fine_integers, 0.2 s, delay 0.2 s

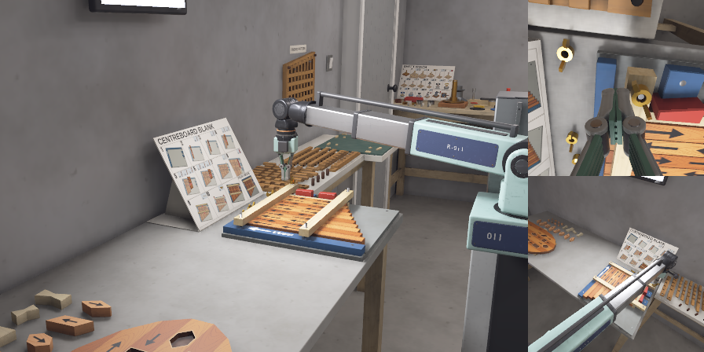R -166 -747 949, 0 0 -100, -14 99 0, 0. Base. Camera 1554 -31 1440, -88 -41 -26, -42 91 0
-16631,-74736,94886,2244,-31314,-6,0,0,0,0

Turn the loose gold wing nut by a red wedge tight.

-19351,-73295,94089,2241,-31312,32,0,-16,-3,1
